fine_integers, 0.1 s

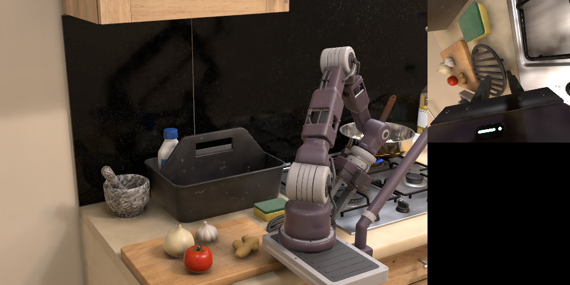R 268 -183 946, 0 63 -78, -1 -78 -63, 41. Camera -859 740 1602, 84 -44 -31, -47 -88 -2
26840,-18250,94611,-24582,72,17,4073

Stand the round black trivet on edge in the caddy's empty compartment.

27514,-17675,96901,-24460,51,21,4000
